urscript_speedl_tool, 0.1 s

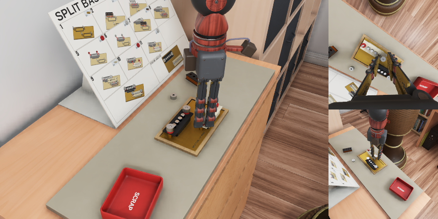R 87 490 582, 0 100 0, 10 0 -100, 26. Camera 1335, 0 63 77, 100 0 0

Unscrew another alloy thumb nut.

speedl(in_tool([0.001, -0.003, -0.002, 0.08, -0.03, 2.23]), a=5)
rq_move(205)
